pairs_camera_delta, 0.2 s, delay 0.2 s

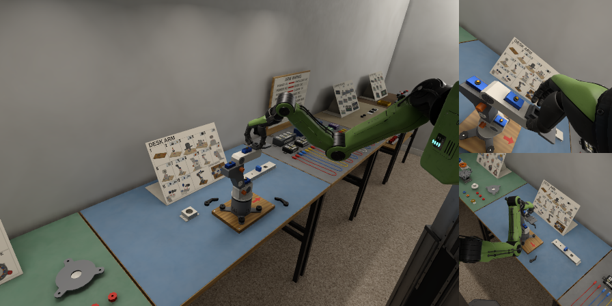R 105 -38 1143, -5 87 50, -72 -38 58, 36, tips 15 21 124, 23 72 125, 6 73 125, -10 40 65. Base. Camera 826, 6 -88 -46

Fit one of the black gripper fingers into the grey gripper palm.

position x=+2 y=-22 z=-11 rotation rx=+0.1 ry=+0.4 rz=+0.3 grip=-1 thumb thumb_x=+0 thumb_y=-1 thumb_z=+0 index index_x=+0 index_y=+0 index_z=+0 middle middle_x=+0 middle_y=+0 middle_z=+0 ring ring_x=+0 ring_y=+0 ring_z=+1 | base forward=+0 left=+0 turn_left=+0.0
